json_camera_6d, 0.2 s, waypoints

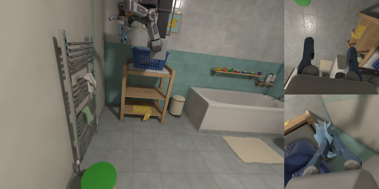R -217 -759 1497, -48 78 39, -87 -47 -14, 2. L -172 -496 984, -11 90 41, 3 -41 91, 72. Base. Camera 1303, 12 -90 -41
{"right": {"position": [-0.217, -0.759, 1.497], "rotation": [-0.076, 0.407, -0.910, -0.872, -0.470, -0.137], "gripper": 0.002}, "left": {"position": [-0.172, -0.496, 0.984], "rotation": [-0.993, -0.118, -0.017, 0.033, -0.413, 0.910], "gripper": 0.072}, "base": [0.000, 0.000, 0.000]}

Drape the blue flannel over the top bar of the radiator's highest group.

{"right": {"position": [-0.217, -0.758, 1.497], "rotation": [-0.078, 0.407, -0.910, -0.872, -0.470, -0.135], "gripper": 0.000}, "left": {"position": [-0.172, -0.496, 0.983], "rotation": [-0.993, -0.121, -0.019, 0.033, -0.413, 0.910], "gripper": 0.072}, "base": [-0.026, -0.006, -0.110]}
